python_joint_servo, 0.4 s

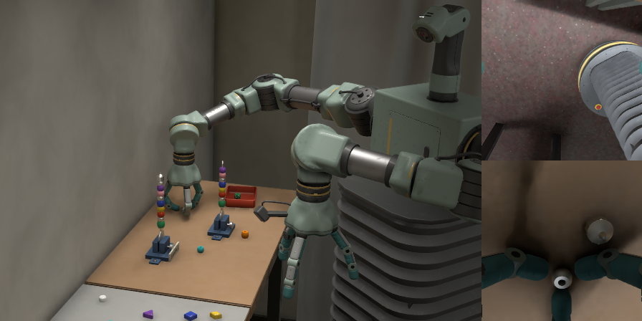R joints 55 84 -73 87 -118 86 23, 369 -595 -1, 0 0 -100, -71 70 0, 26, tips 0 -21 132, 18 11 132, -18 10 133. L joints 103 36 -93 101 -116 113 -63, 495 170 202, 0 0 -100, 0 -100 0, 142, tips 0 82 147, 71 -41 147, -71 -41 147. Torso joints 328. Base. Camera 1225 1135 844, -49 -81 -34, -86 51 2
right.servo_j([0.961, 1.471, -1.266, 1.524, -2.053, 1.498, 0.395])
right.gripper.move(0.026)
right.move_thumb(0.000, -0.021, 0.132)
right.move_index(0.018, 0.011, 0.132)
right.move_middle(-0.018, 0.010, 0.133)
left.servo_j([1.797, 0.634, -1.621, 1.759, -2.028, 1.979, -1.096])
left.gripper.move(0.142)
left.move_thumb(0.000, 0.082, 0.147)
left.move_index(0.071, -0.041, 0.147)
left.move_middle(-0.071, -0.041, 0.147)
torso.move(0.328)
base.move(0.000, 0.000, 0.000)

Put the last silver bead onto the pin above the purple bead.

right.gripper.move(0.012)
right.move_thumb(0.000, -0.014, 0.132)
right.move_index(0.011, 0.006, 0.132)
right.move_middle(-0.012, 0.007, 0.133)
